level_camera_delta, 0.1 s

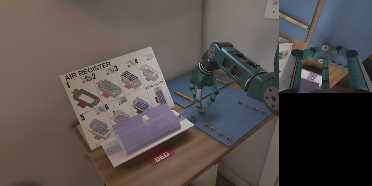R 205 463 685, 0 100 0, 50 0 -86, 36, tips 0 -26 152, 22 13 153, -23 13 153. Base. Camera 525, -6 49 87, 99 12 0

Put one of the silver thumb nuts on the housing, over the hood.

R498517500500501499501t500500500i500500500m500500500 B500500500
